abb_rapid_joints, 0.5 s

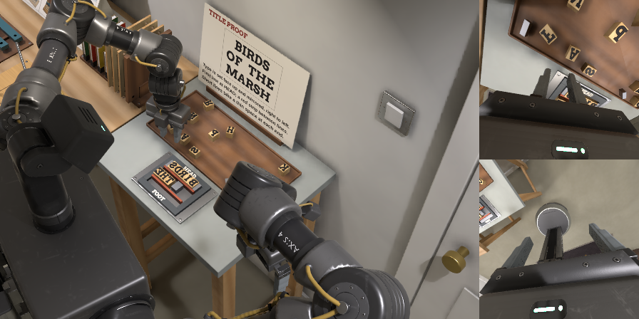R joints 132 31 -89 137 -77 40 -159, 343 -178 1259, 0 0 -100, 0 -100 0, 110. L joints 88 59 -113 101 -66 -5 -17, 455 441 915, -1 0 -100, 52 -85 0, 33. Torso joints 834. Camera -18 -676 2347, 33 52 -79, 86 -51 1
T_ROB_R: MoveAbsJ [131.6,30.9,-88.7,136.9,-76.9,40.5,-158.7], vmax, fine, tool0;
T_ROB_R: g_MoveTo 110.0;
T_ROB_L: MoveAbsJ [87.7,59.1,-113.0,101.0,-65.9,-5.4,-17.5], vmax, fine, tool0;
T_ROB_L: g_MoveTo 32.9;
Set_torso [834.2];

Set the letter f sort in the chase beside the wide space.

T_ROB_R: MoveAbsJ [131.6,31.0,-88.7,137.0,-76.9,40.5,-158.7], vmax, fine, tool0;
T_ROB_L: MoveAbsJ [90.5,58.2,-119.8,87.1,-60.6,1.8,-67.2], vmax, fine, tool0;
